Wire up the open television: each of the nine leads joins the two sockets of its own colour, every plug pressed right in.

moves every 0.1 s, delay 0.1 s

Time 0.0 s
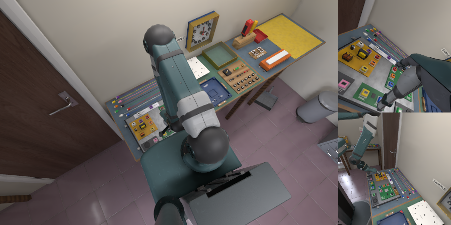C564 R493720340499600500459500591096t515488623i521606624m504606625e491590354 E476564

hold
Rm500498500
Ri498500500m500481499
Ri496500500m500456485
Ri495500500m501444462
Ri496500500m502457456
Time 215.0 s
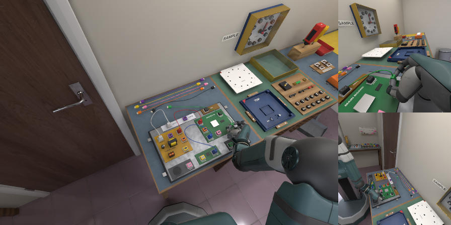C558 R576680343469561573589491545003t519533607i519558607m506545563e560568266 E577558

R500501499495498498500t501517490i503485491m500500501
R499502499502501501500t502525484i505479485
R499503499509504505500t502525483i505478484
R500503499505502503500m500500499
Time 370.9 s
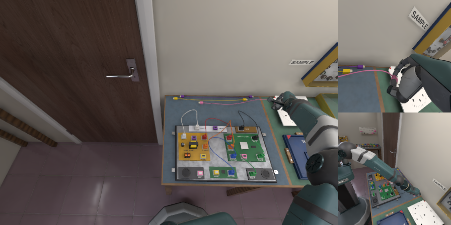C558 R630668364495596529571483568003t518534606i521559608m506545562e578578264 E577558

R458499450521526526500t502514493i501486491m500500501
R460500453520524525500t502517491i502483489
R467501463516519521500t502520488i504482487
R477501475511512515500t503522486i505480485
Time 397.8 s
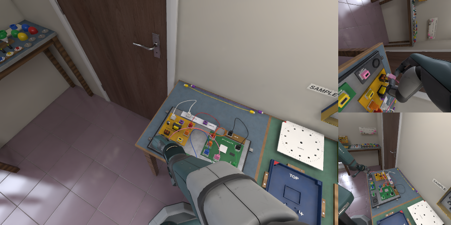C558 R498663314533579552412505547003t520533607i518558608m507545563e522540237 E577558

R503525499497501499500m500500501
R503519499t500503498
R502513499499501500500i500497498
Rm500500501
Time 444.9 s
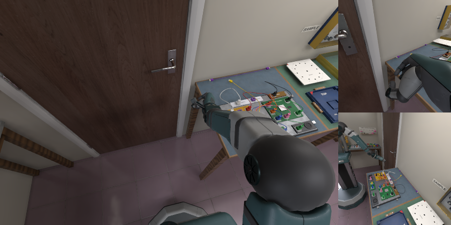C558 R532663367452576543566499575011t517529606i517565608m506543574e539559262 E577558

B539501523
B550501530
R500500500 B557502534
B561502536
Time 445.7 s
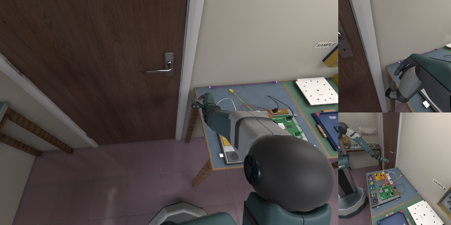C558 R532663366452576543566500575011t517529606i517565608m506543574e539559262 E577558

B540501523
B528501517
R500499500 B514500509
B504500498
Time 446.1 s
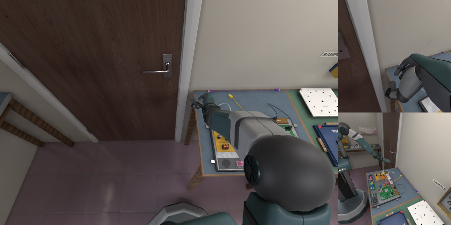C558 R532663366452576543566500575011t517529606i517565608m506543574e538559262 E577558

B499500486
R500500499 B499500472
R502500499 B500500459
B500500448
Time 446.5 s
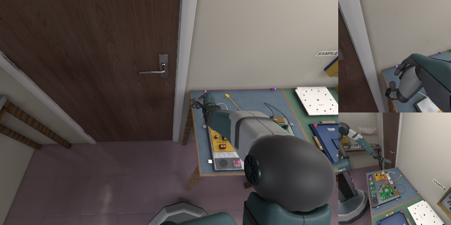C558 R532663366452577543566499575011t517529606i517565608m506543574e539559262 E577558

R501500500 B500500439
R501500500 B500500431
B500500425
B500500423
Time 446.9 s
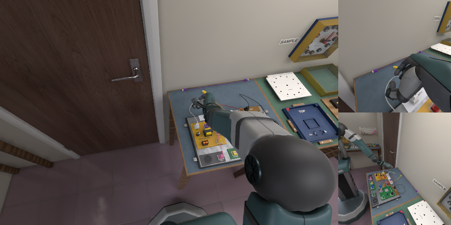C558 R533663366452577543567499575011t517529606i517565608m506543574e541559262 E577558

B500500423
B500500426
B500500430
B500500438
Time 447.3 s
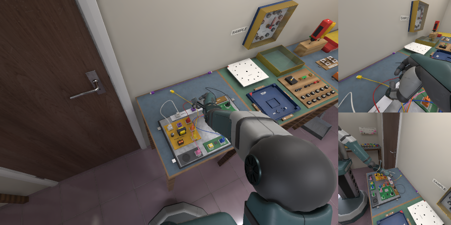C558 R533663366452577543567499575011t517529606i517565608m506543574e541559262 E577558

B500500448
B500500460
R499500500 B500500472
B500500485
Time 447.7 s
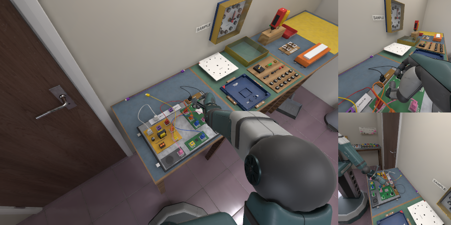C558 R533663366452576543567499575011t517529606i517565608m506543574e539559262 E577558

R498500500
hold
hold
hold
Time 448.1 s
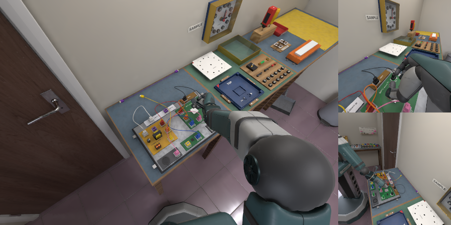C558 R532663367452576543566499575011t517529606i517565608m506543574e539559262 E577558

R491501503500498500500
R480503507500497500500
R464505514500494500500
R451507519500492500500
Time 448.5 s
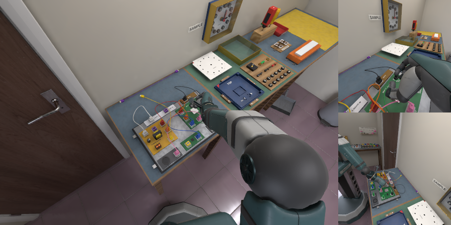C558 R528664368451576542565499576011t517529606i517565608m506543574e537560263 E577558

R443508522500491500500
R440508523500491500500
R438508523500491500500
R438509523501491500500
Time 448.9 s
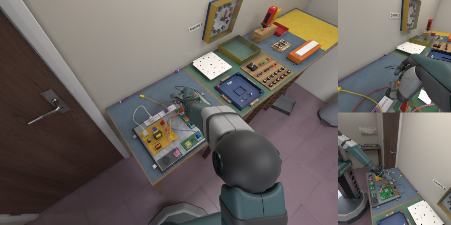C558 R505667377446577535555500584011t517529606i517565608m506543574e528568269 E577558

R438509523501491500500
R438508523500492500500
R440508522500493501500
R444507520501493501500
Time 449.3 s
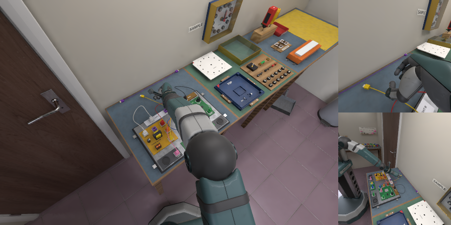C558 R479671386443577528543500590011t517529606i517565608m506543574e518583274 E577558

R457506515501495500500
R472503510501497500500
R487501505
hold
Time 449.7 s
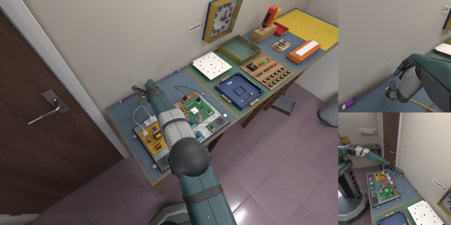C558 R461674393441577523536500593011t517529606i517565608m506543574e510599277 E577558

hold
R500499500500500500500
hold
hold
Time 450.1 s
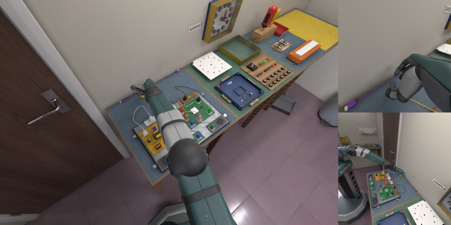C558 R460674393440577523536499593011t517529606i517565608m506543574e510600277 E577558

R500500499
hold
R500505500
R501516500
R501527500
R501533500
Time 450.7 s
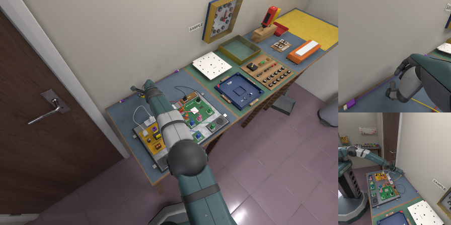C558 R460677393440577523536499593011t517529606i517565608m506543574e510602277 E577558

R500531500
R500524500
R500515500
R501509499
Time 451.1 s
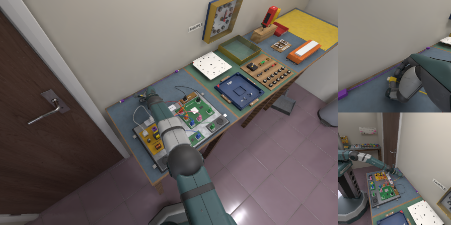C558 R460689393440577523536500593011t517529606i517565608m506543574e510613278 E577558

R501504499
hold
hold
Rt500504500i501495500
hold
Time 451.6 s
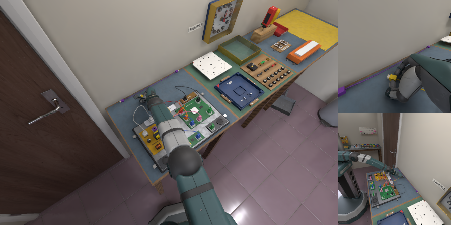C558 R460691393440577524536499593010t518529606i518565607m506543574e509615278 E577558

hold
R500504500t499503500i500495500
hold
Rt499498500i500496500
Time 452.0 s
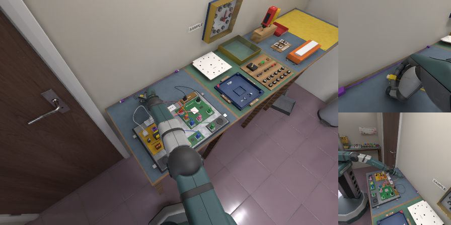C558 R460691394440577524536499593004t519532606i518560608m506543574e509615278 E577558

R499504499t500503498i501496498
Rt501513493i503487492m500500497
Rt502522488i504480487
Rt502524486i503478485m500500497
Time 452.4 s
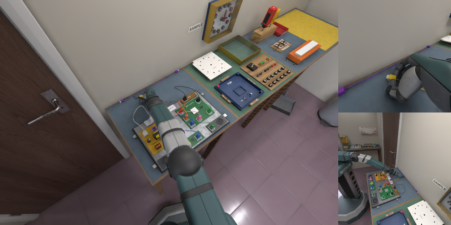C558 R459691394440577524536499593002t519533605i522558607m506544573e509615278 E577558

Rt502524486m500500497
Ri503477483m500500497
Rt503524485m500500497
Rt503524484m500500497
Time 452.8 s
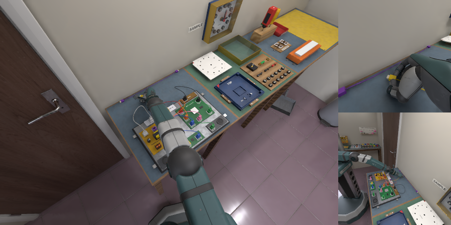C558 R459691394440577524536499593002t518534606i519558608m506544569e509615278 E577558

hold
R501503499m500500497
R502500499
R502495499m500500497
R504485497500500499500
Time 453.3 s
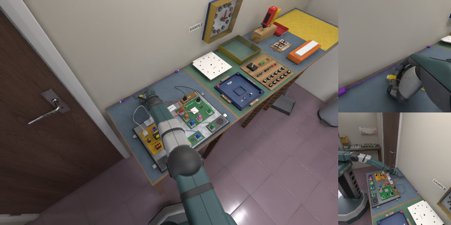C558 R460690393440577524536499593002t518534606i519558608m506544565e510614278 E577558

R506475494501498497500t502521487i504479485m500501498
R510468489502496494500t502517490i503482488m500501498
R514463483502493490500t501513492i502486491m500501498
R516462477503490485500t501512493m500501498
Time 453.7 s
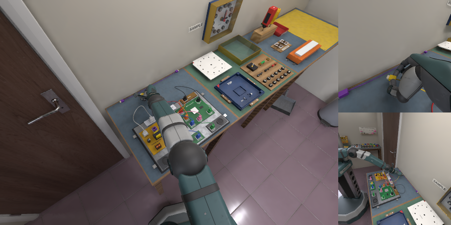C558 R462682391443579523533496594002t518534606i519558609m506544563e511601277 E577558

R517465470504486481500t502515492i502484490m500501500
R517471461505481477500t502517490i500483488
R518479452506476472500t503519488i501481486
R519484446507473468500t504522486i504478484
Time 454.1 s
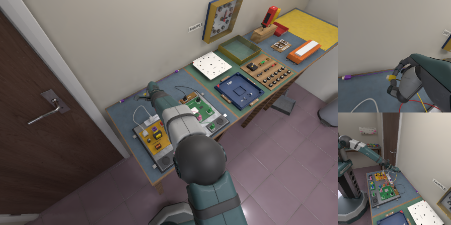C558 R471668378461590519511484598003t517534606i520558609m506546562e514577270 E577558

R519487444507471467500t505524484i505477482
R519488442507470467500
R520488442507469467500
R521489442507469467500
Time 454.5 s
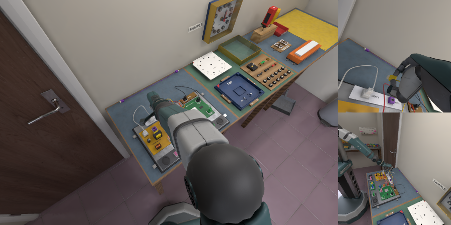C558 R481662355497597522463478590003t518534607i518558609m506546562e517557257 E577558

R521490442507469468500
R518492450506473473500
R513494463505479480500
R508496478502487487500
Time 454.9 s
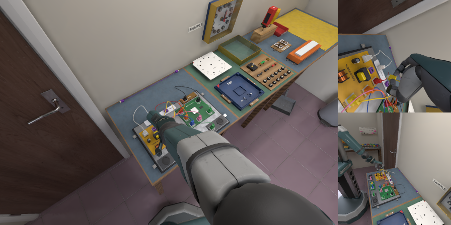C558 R490657333526588539423495563003t519534607i518558609m506546562e521544243 E577558

hold
Rt502523484i505478483
R500500500500500500500t501519487i504481486m500500499
R500500500t500516491i503485490m500500498
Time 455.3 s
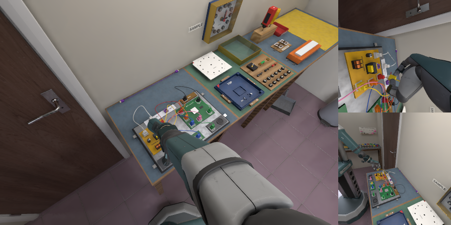C558 R493656327532584544416503554003t519534607i518558609m506546562e522541238 E577558

Rt500511493i502488492m500500499
hold
Rm500500501
hold
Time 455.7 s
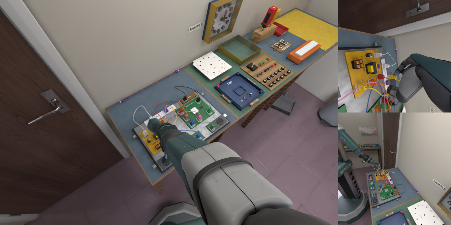C558 R493656327531584544416503554003t518534606i518558609m506546561e522541238 E577558

hold
B504500500
B514500500
B529500501
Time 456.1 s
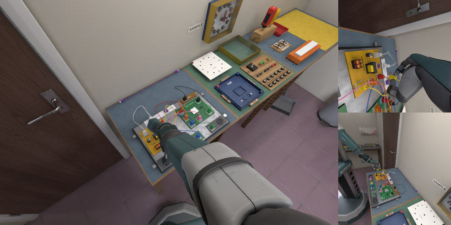C558 R493656327532584544416503554003t518534606i518558608m506546562e522541238 E577558

B543500502
B553500503
B558500504
B558500504
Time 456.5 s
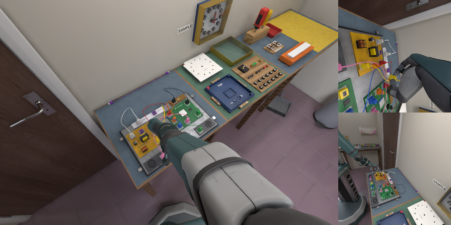C558 R493656327532584544416503554003t518534606i518558608m506546562e519541238 E577558

B553500503
B545500503
B532500502
B517500501
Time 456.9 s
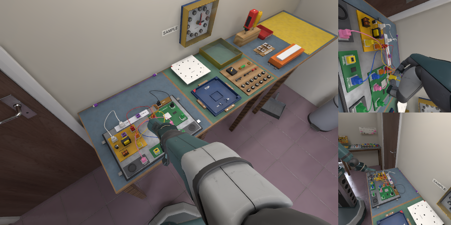C558 R492656327531584544416503554003t518534606i518558608m506546562e520541238 E577558

B507500502
B507500509
B514500518
B523501527
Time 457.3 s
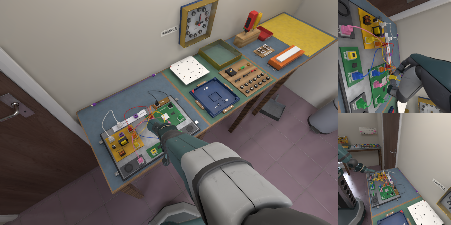C558 R493656327532584544416503554003t518534606i518558608m506546562e523541239 E577558

R501500500 B531501536
B537502544
B544502552
R500500500 B550503558
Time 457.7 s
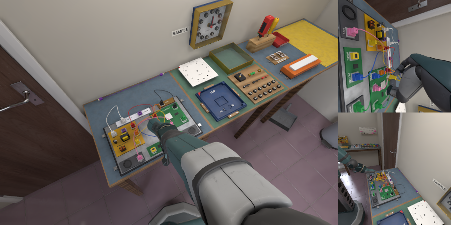C558 R493656327531584544416503554003t518534606i518558608m506546562e521541238 E577558

R500500500 B555503564
B559504570
B563504575
B566505578
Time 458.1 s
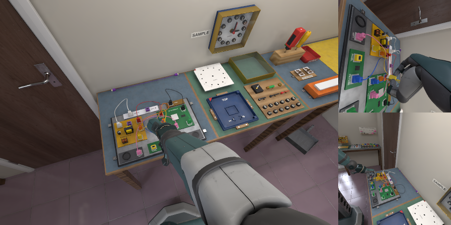C558 R492656327531584544416503554003t518534606i518558608m506546562e520541238 E577558

R500500500 B568505581
B570506582
B571506582
B570506581
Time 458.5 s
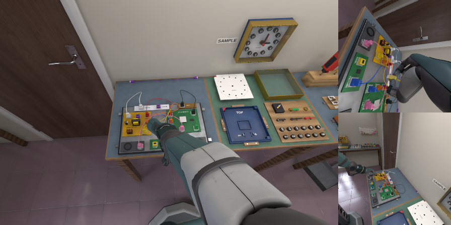C558 R492656327531584544416503554003t518534606i518558608m506546562e522541239 E577558

B569506580
B566505577
B564505573
B560505570
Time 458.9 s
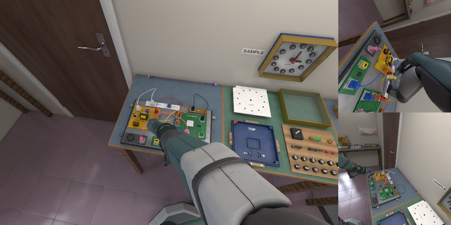C558 R492656327531584544416503554003t518534606i518558608m506546562e520541238 E577558

B556504565
B550504557
R500500500t500511494m500499501 B544503550
B538503543
